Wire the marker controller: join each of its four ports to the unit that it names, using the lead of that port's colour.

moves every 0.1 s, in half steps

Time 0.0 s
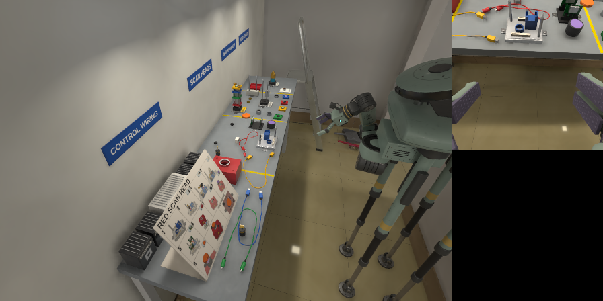C537 R608669514431568526530495595120e693695539

hold
R486498496e504484501
R463496491499500503500e504464501
R434492484499498503500e506436504
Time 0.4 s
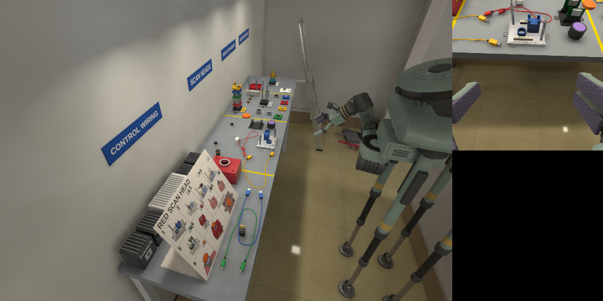C537 R603668513431568525530495595120e694692539

R408488477497496505500e485418511
R393486474497496505500e445420524
R384486468498496507500e417428529
R383490465498496507500e405436525
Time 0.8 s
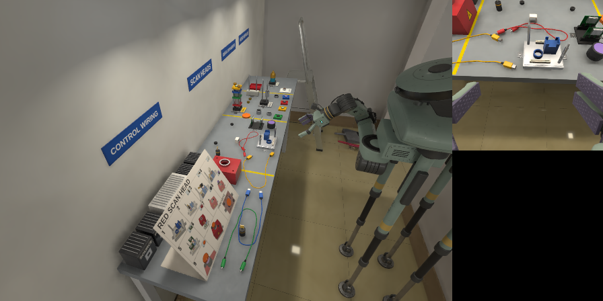C537 R583666508429567523528498596120e684675544

R383492458499494509500e399444518
R385496451499494509500e395452513
R390502446498492507500e395458507
R391506437498490507500e392462499
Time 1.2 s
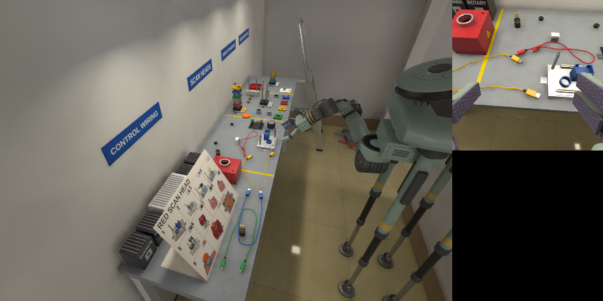C537 R555666497425564518523500597120e662663547

R397508435501490508500e397470494
R399510434501490508500e387488489
R398512432501488508500e385498483
R397512431501488508500
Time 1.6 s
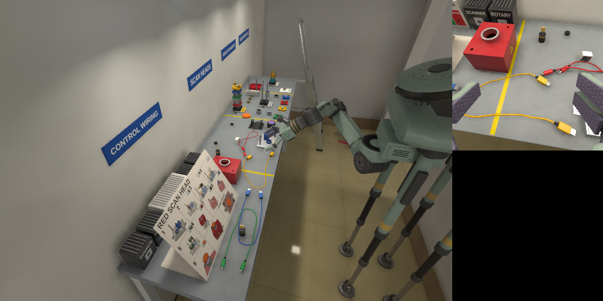C537 R534668483421560512515501599120e638659544

R398510432501490508500
R395512431501490508500
R395512431501490508500
R403510435502490508500
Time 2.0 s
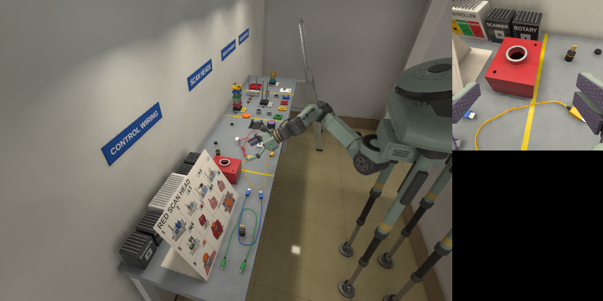C537 R514670470418557507509501600120e616657537

R409510439502490508500
R424508449500492506500e439506463
R446506463499494504500e460502473
R470502478
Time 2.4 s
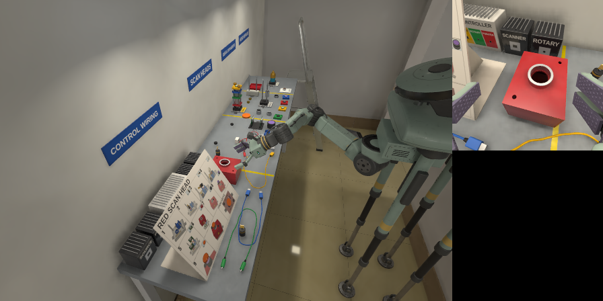C537 R497672459416554503503500600120e603658528

R489502491
R497502499
hold
hold
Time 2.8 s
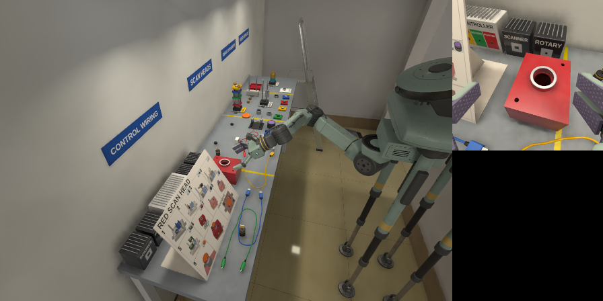C537 R496672459416553503503500600120e602658528

R503508503500506500500
R507520508499518496500
R507538515498530494500
R506552519500538494500
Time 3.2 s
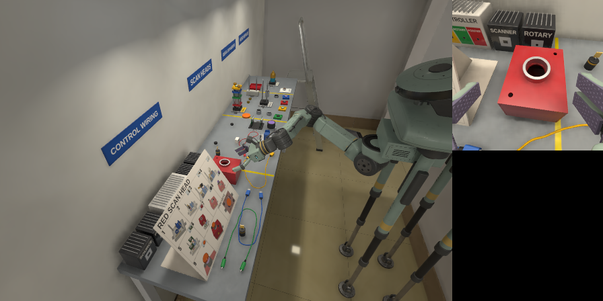C537 R498678461418556515519501598120e599657526

R499556517501530496500
R487552511
R482546508
R483538506500500500481
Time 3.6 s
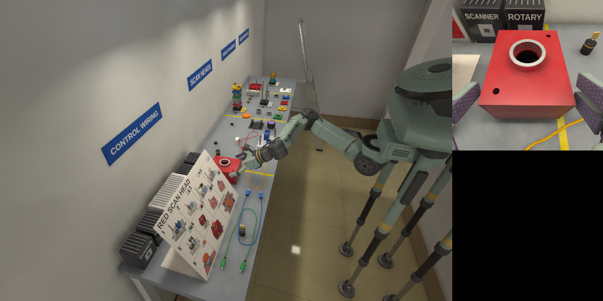C537 R495688463421557523529500596120e595660523

R488524502
R494512502
hold
hold
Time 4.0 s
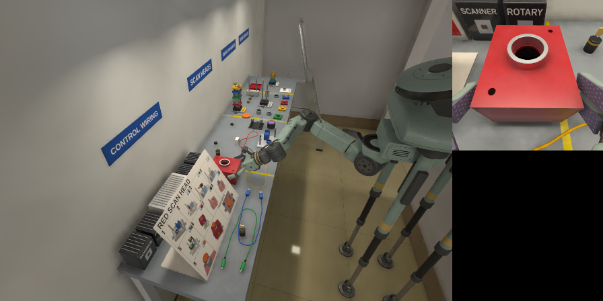C537 R494691464421557523529500596116e594662523

hold
hold
hold
hold
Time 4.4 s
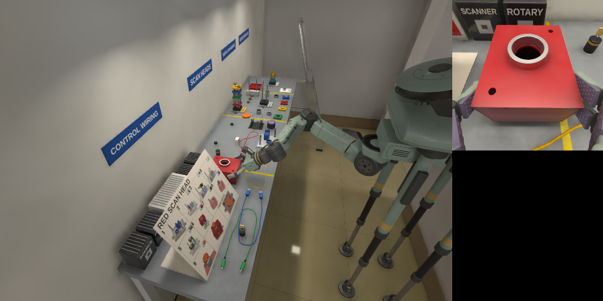C537 R494691464421557523529500596107e594662523

hold
R511500496
R523500493
R527500491e507488502
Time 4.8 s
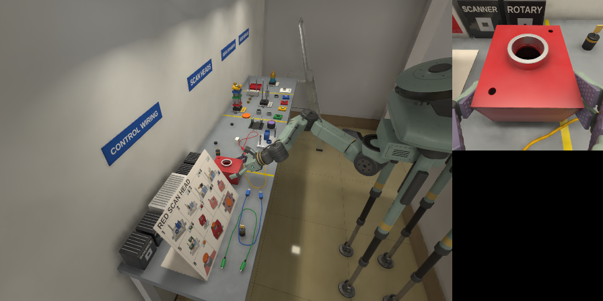C537 R496691463421557523529500596107e595662524

R525498492
R525500492
R523500493
R513498496
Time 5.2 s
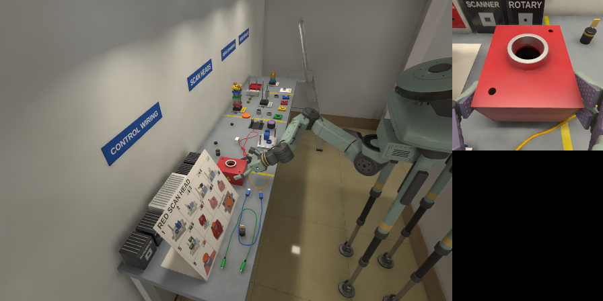C537 R502691461421557523529500596107e597661524

R504498499500500500512
hold
R500500500
hold
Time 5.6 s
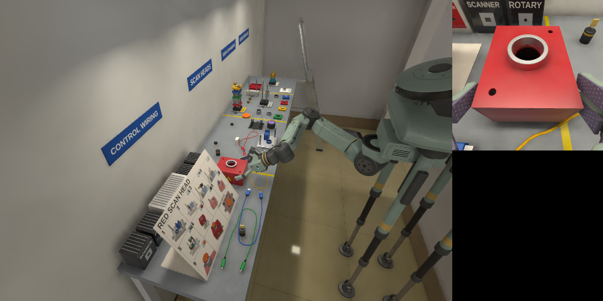C537 R502691461421557523529500596119e597660524

hold
hold
R519486494
R540472487
R563456481
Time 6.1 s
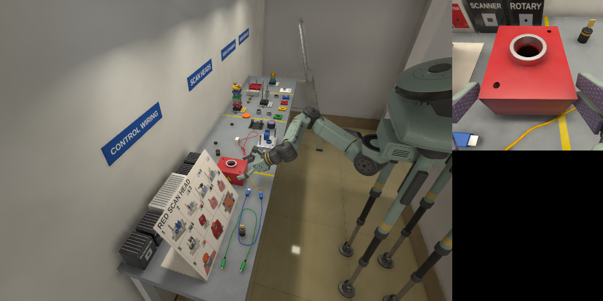C537 R506688460421557523529501596119e598659525

R579450472501494496460
R592462459499476485460
R603480447499456477460
R605492442496444476460
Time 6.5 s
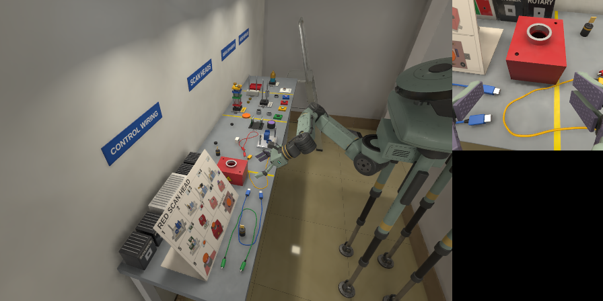C537 R525680452424564510512499599110e604656529

R604496439496438480460
R598496440493438485460e535550537
R589498445492444490460e526552529
R570498458492456496460e516548518
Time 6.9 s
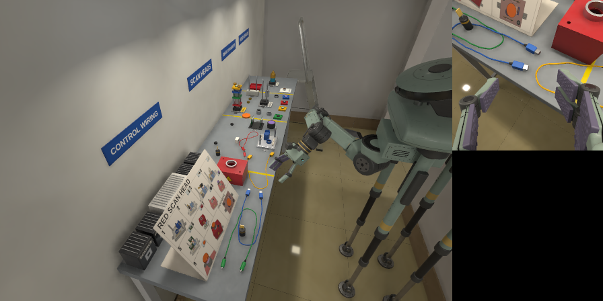C537 R546680439434571476470503595075e611665536

R546498472493470498465e511538513
R522498484496484499500
R506500494
R500500500500498500500
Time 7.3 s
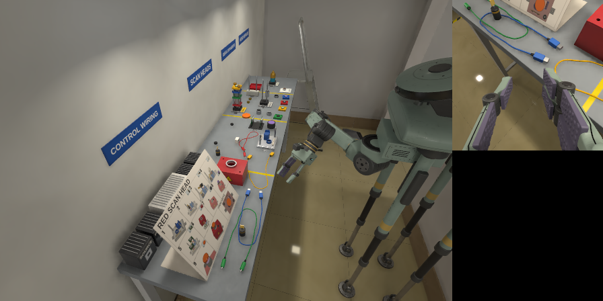C537 R553679436438570465457506590040e613670538

R500500500
R500498500
R500490500e500492500
R500476500e500478500
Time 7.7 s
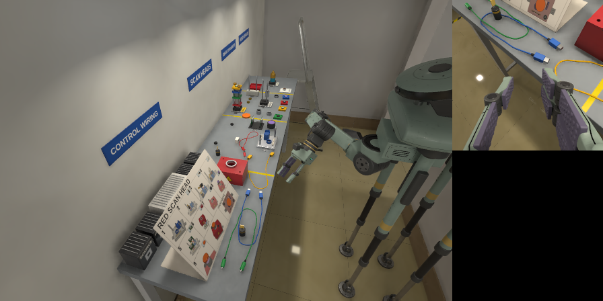C537 R553679436438570465456506590040e613670538

R500462500e497464499
R500450500e497454499
R500448500e500450500
R500456500e500456500
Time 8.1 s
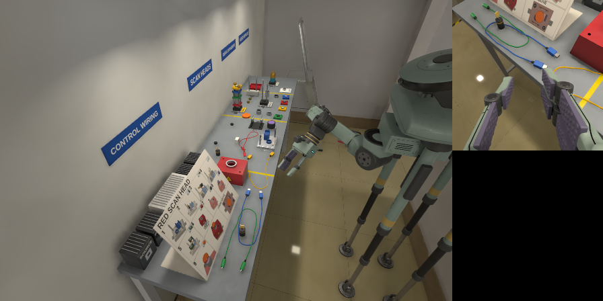C537 R553668436438570465456506590040e613660537

R500460500e500458500
R500460500e500460500
R500466500e501462502
R500480500e501474502
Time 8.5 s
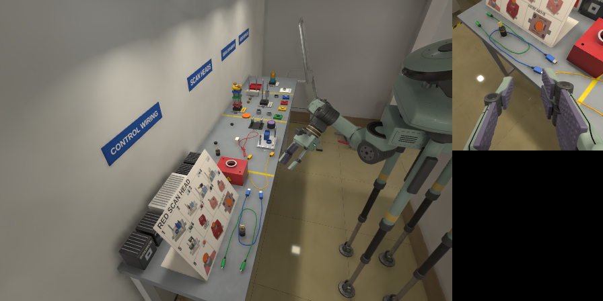C537 R553661436438570465456506590040e613652538

Re503490503
hold
hold
hold
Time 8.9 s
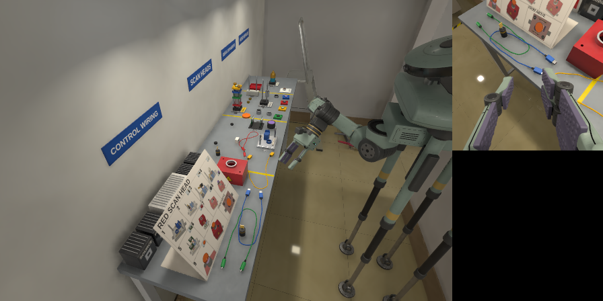C537 R553659436438570465456506590040e613650538

hold
B501501500
B503505501
B507511501
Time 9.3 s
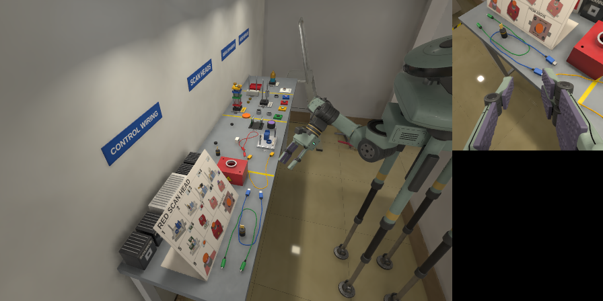C537 R552659435438570465456506590040e612650537

B511517501
B514523502
B517527503
B520531503
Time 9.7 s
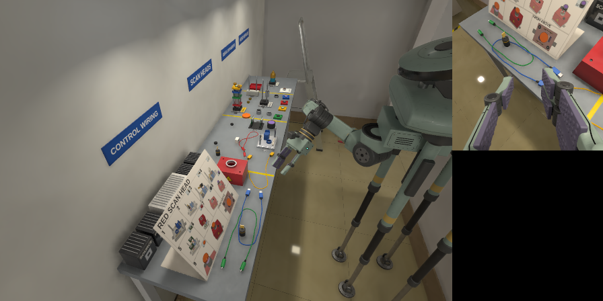C537 R542659426438570465456506589040e603650530

B522534503
B524538503
B525539504
B526542504
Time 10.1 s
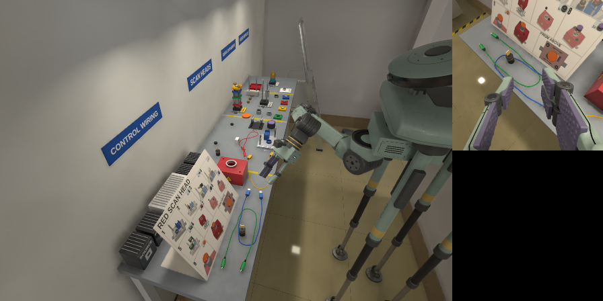C537 R529659415438570464455506589040e587650518

B527543504
B527543504
B527542504
B526540504
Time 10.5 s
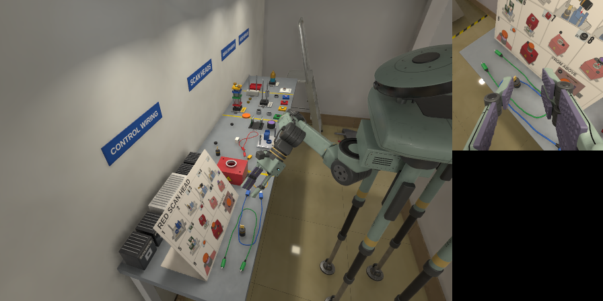C537 R510659398439570463454506588040e569650503

B525539504
B523537504
B521534503
B518529503
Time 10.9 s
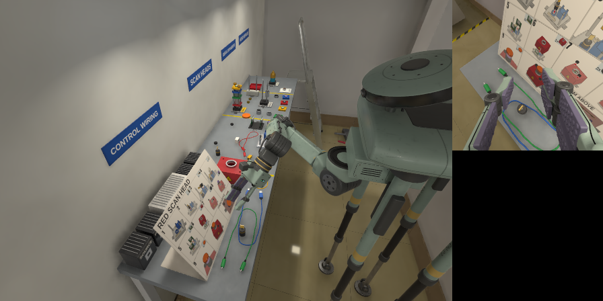C537 R497659386439570463453506588040e553650490

B516525502
B513520502
B510515501
B506509501
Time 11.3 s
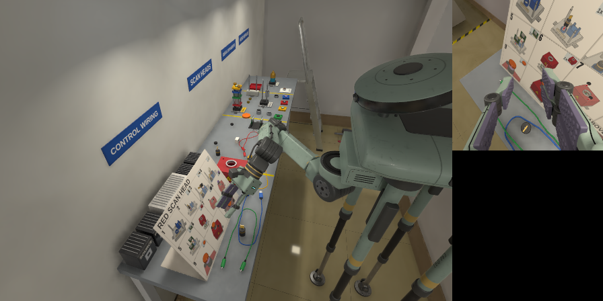C537 R488659378440570462452506588040e544650483

B502504500
hold
hold
hold
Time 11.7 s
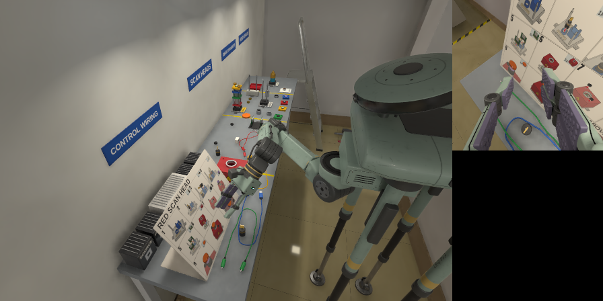C537 R488659377439570462452506588040e543650482

hold
R505512490513498502488
R510524480528496501500
R517538467544494500500
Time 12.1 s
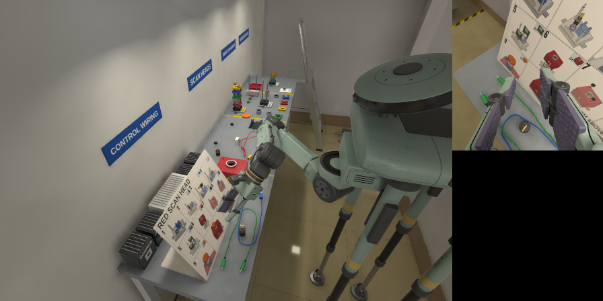C537 R489663375440574471451494587029e540645479

R522550459556490496500
R527558449556480486500e421426400
R532560443550472473500e411470395
R534558443533468460500e421510412
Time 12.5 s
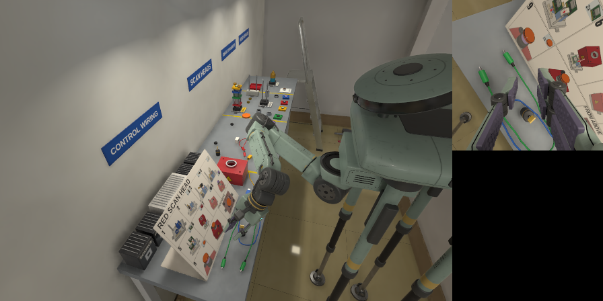C537 R495675363454588494434471569028e524630460

R533554445519466449500e436532435
R530548450508466447500e448548452
R527544455501470453500e458552461
R519542467497478465500e472544473
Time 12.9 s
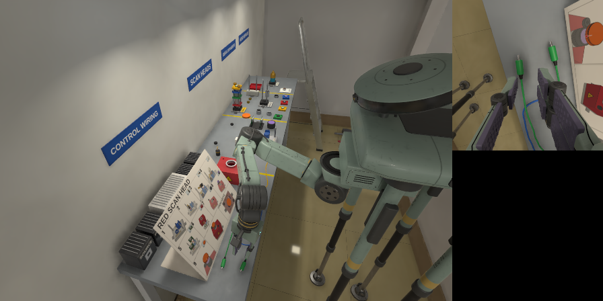C537 R502686353490599493414495550028e512639447

R509536482498488482500e484536489
R504520494e492520496
Re498506501
R500500500500500500500
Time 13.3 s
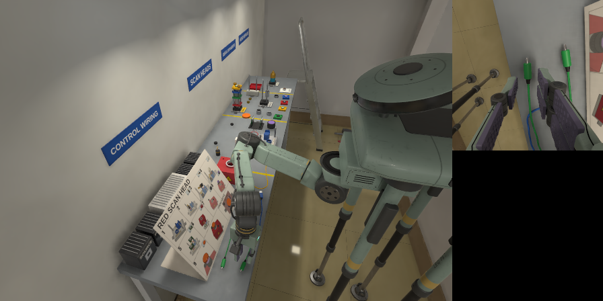C537 R502689351495600492412500547028e510643445

hold
R500502500
R501514502498496501500
R501530502498492501500
